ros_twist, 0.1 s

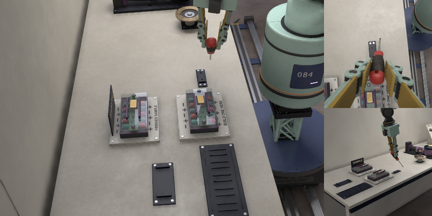R 321 -405 194, -25 -2 -97, 22 97 -8, 32. Camera 1418 -556 933, -74 -1 -68, 4 100 -6

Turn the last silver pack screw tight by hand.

twist: {linear: {x: 0.094, y: -0.054, z: 0.129}, angular: {x: -0.21, y: -1.01, z: -0.53}}
gripper: {position: 0.023}
